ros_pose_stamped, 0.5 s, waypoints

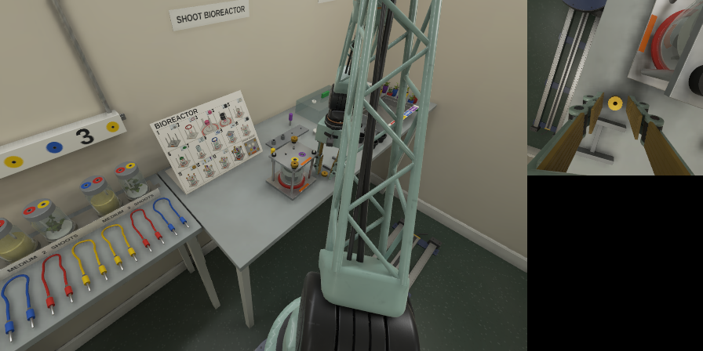R 431 -555 27, 0 0 -100, 97 26 0, 47. Base. Camera 41 155 738, 54 -48 -69, -67 -74 0
pose: {position: {x: 0.4314, y: -0.5550, z: 0.0269}, orientation: {x: -0.609, y: -0.793, z: 0.000, w: 0.000}}
gripper: {position: 0.0471}
base: {forward: 0.0000, left: 0.0000, turn_left: 0.000}

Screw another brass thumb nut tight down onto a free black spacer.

pose: {position: {x: 0.4314, y: -0.5550, z: 0.0270}, orientation: {x: -0.610, y: -0.792, z: 0.001, w: -0.002}}
gripper: {position: 0.0221}
base: {forward: 0.0000, left: -0.0004, turn_left: 0.000}
